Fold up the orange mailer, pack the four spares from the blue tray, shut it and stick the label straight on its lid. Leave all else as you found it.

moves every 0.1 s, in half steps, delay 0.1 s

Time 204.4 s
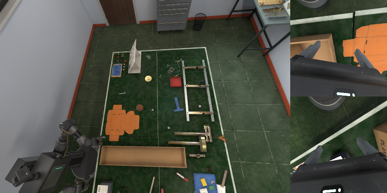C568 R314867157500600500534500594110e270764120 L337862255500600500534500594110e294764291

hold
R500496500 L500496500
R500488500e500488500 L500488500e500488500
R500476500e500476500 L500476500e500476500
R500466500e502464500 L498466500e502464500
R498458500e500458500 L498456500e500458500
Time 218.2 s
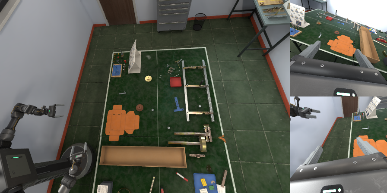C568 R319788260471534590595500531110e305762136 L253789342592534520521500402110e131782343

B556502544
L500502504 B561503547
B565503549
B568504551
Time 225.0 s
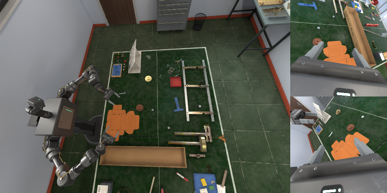C568 R387794292516565574569546445090e328751194 L387798355553575460468474409087e327763437

R394556564464530561500 L391578478512484558500e507414466
R394572546462532555496 L399588488514484550496e507440470
R397590524462532545500e524480557 L410600495513486542500e511466470
R404604507461532537496 L420606497513488536496e519498473
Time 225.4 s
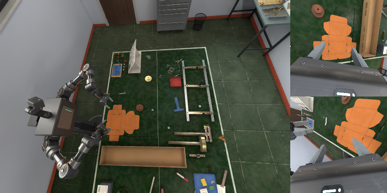C568 R368808300503584555540549423085e334744207 L369814352531590470485474405083e328750430

R416614491463530529500 L428610501513490530500e527528471
R423620483465530521496 L434612500513490526500e531546473
R435624476469526515500 L440614502513492522500e531554471
R443626474472524511500 L446614504513492520495e529560473
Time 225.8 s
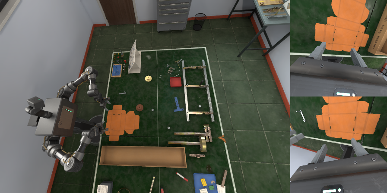C568 R352832297498595532514532406077e340749216 L355837353515597480497481402079e334758424

R449630472474522507500 L450618506511492516500e525570473
R457630470476520505495 L454618506510492514500
R463630469480518503500 L458618506510494512500
R467632469480518501500 L460618505510494512496
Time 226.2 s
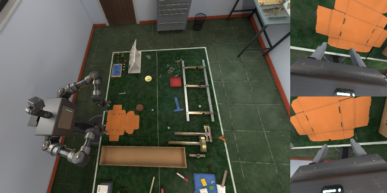C568 R343859291497599516499516401072e346764224 L345862354506599489503489401074e339774419

R471632469482518497500e515590537 L464618503510494510500
R473624471484514497500e509584534 L466612505510494508500
R481580481490508498500e503558522 L478572505506496506500
R494528492496504498497 L490526502
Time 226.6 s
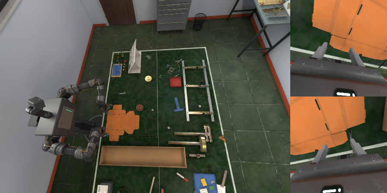C568 R338884285500600505489505401072e348781231 L339883355499600495508495400070e340790413

R500500500498500498497
R498498500500500500497
hold
hold
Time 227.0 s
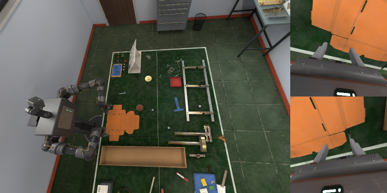C568 R337883285500600505489505401069e348781231 L339883355500600495508495400070e340790413

hold
R500500500
hold
hold
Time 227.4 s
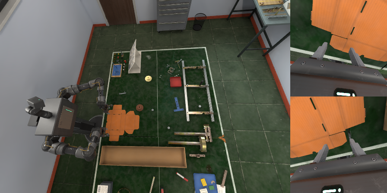C568 R337883285500600505489505401069e348781231 L339883355500600495508495400070e340790413

hold
hold
R502500500
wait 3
R500520502 L502520500
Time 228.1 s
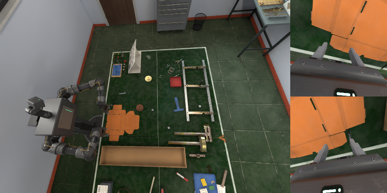C568 R338883285500600505489505401069e348781231 L339883355500600495508495400070e340790413

R500540502 L502540500
R500550504 L502550500
R502546504 L502546500
R500538504 L500540500
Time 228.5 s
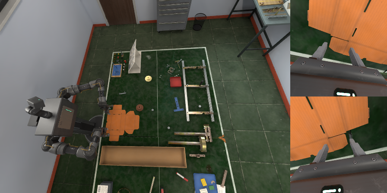C568 R338891286500600505489505401069e347789232 L339891355499600495508495400070e339796412

R498526504 L500528498
R498512510 L500514488
R499506518 L499506482
R499504518 L499504480
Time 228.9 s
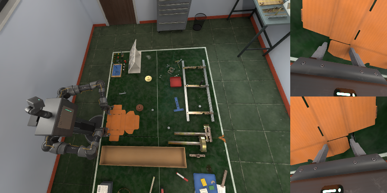C568 R338895286500600504489504401071e347791235 L339895354500600496508497400071e340799410

R499502514502500502500 L500502488
R500500512503500514500 L500498490496502512500
R500496512503502526500 L500496490497500526500e508488488
R500496512505502532500 L502494490497500534500
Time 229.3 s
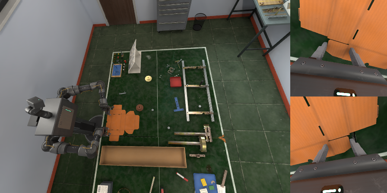C568 R338895287492600503489502401071e347791235 L339895353491600497508497400072e340798409

R500496512505502534500 L502494490497500534500
R500496510503500534500 L500494490497500532500
R500494512503500532500 L500494490497498532500
R498490512505502528500 L502490490497498528500
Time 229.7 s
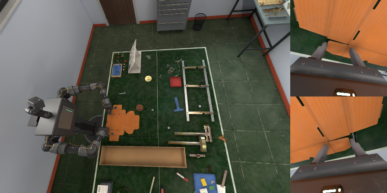C568 R338894287471596503488500401071e347792237 L339894353471596497508499400072e342797404

R501486514505502524500 L502486488497498524500
R501476516503502516500 L499476482499498516500
R501468522504500506500 L499466478496500506500e508474490
R501460530514500499500e501474484 L499458470486500501500e504462512
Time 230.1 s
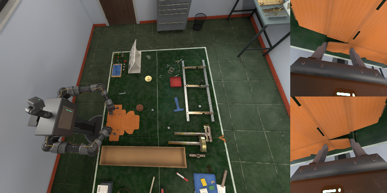C568 R338890289458591504488499401072e348790240 L339890352457590497508501400072e344795399

R499456538526502497489e499478462 L499458464474498499488e497470536
R500462542534502497500 L499464460466498499500
R499472540536502497480 L499472460466498499479
R501484538532506499500 L499482462468494499500
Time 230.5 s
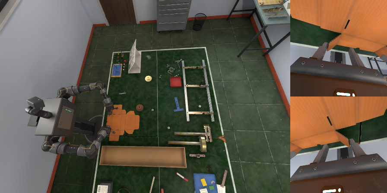C568 R338882296459589522488518402050e347788231 L339882345458589480508482402050e343791407

R501496540530510499490 L499494460470490499490
R501508540526510499500 L499508462474490501500
R501518536522510499490 L499518464478490501490
R501528532514506499500 L499528468486492501500
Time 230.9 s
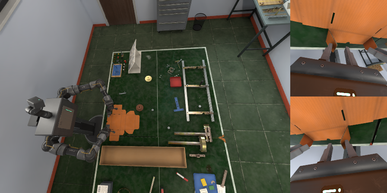C568 R338883304462583540482536408030e345794225 L339883337460583461515464408030e339797412

R499534528 L497534472
R497532524 L499532476
R499526518 L497526482
R500516508 L500516490
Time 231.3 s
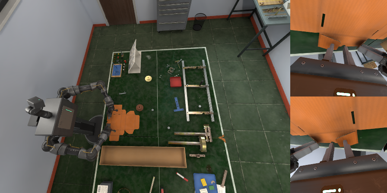C568 R338889308462582542481538409030e344800229 L339889332461582459516462409030e339802409

R500502500500500498510 L498502498500502498510
R499474482494498492500 L501474518508504492500
R503448464486496487526 L503448536515506485526
R510446452479492481500 L512446550519508479500
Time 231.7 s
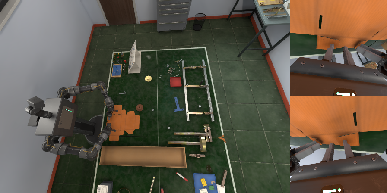C568 R339885306466586538484535408030e345795227 L339885335464586464512466407045e340798410

R520462445475492477535 L524462553523508475520
R548484448475492477500e510444514 L552484550523506475500
R576500453477494477533e511450528 L578500543521506475504
R597512459479494477500e511468538 L597512537519506477500
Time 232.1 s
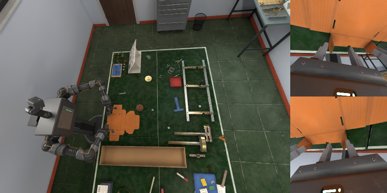C568 R348881295479595522494521402066e347783229 L349880345479596479503479402069e342788411

R603516464481494479500 L605518532517506477500
R603520468485492481500 L607520526513508480500e516486453
R605522470487488480500 L607522524511512482500
R605524470489488482500 L607524522511512482500
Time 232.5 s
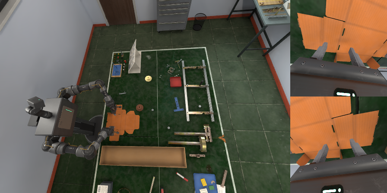C568 R366884289491599511500511401070e348781237 L368884351491599489496489401069e345785401

R597524474489488484500 L599522518509512482500
R563516484494492488500 L564514512506508488500
R524506495 L524506505
L502502500
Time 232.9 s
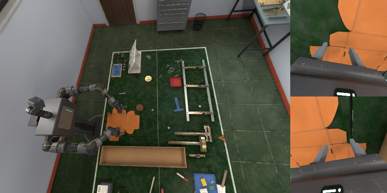C568 R383888285500600505508505400070e349783243 L384887354499600495488495401069e346786394

hold
hold
hold
hold
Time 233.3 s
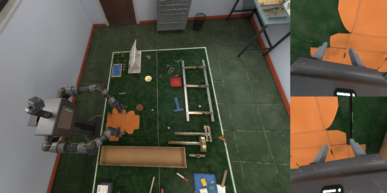C568 R383888285500600505508505400070e349783243 L384888354500600495488495401069e346787394

R500524504 L502522502
R502544506500502500500 L504544502
R502546506 L502548500502500500500
R504528506 L504530496
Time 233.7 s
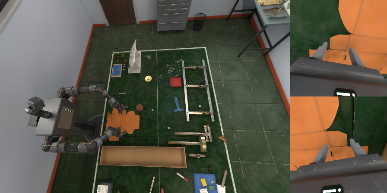C568 R383894285500600505507505400070e348788246 L385894354500600495488495401069e346791392

R500514512 L500514488
R499506518 L499506482
R499506520 L499504482
R501504516502500498500 L502504490498500498500
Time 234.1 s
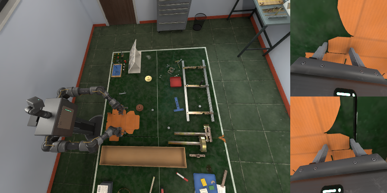C568 R383895286500600503507503400071e348790248 L385895353500600497488497401070e346792389

R501500514501500484500 L502500490497502484500
R499498514503498470500 L500498490497502470500
R499498514503498462500e498504456 L500496490495502462500
R499496514503498462500e497510464 L500496490495502460500
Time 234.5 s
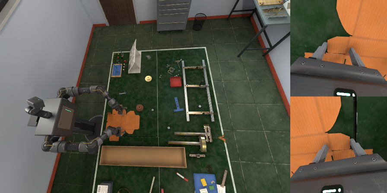C568 R383895287514599503507502400072e348788242 L385895353514599497488498401071e345792398

R498498512503498462500 L500496490497502460500
R498496512503498462500 L498496490497500462500
R498494512501498464500 L498492488497500464500e493506522
R499488514501498470500 L498488488495502470500
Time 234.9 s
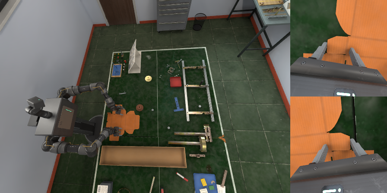C568 R383894287540591503508499400072e348790238 L385894353540591496488501401071e343793405

R499478516 L499478484495502482500
R499468522506498494500 L497468478
R501460530514498497500 L499458468486502501500
R499458536524498499488 L497458462474504503489
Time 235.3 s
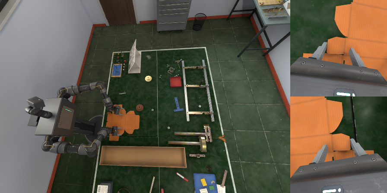C568 R383888290550586504508501400072e348788237 L385887350550586494488500401072e343790406

R499464540532496503500 L498466458468506503500
R502472542536494503479 L499474460466506503480
R503484540532490501500 L501484462468508503500
R499496538528488501487e491512464 L497494462472512501490
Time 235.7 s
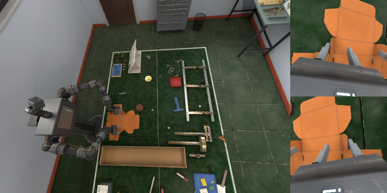C568 R384882297549584522510520403050e346787228 L385882343548584476486480403050e340791414

R499508538526486499500 L499506462476514501500
R499518536522488499489 L499516464478512501490
R501528532514492499500 L501528468486508501500
R503532528 L501534472
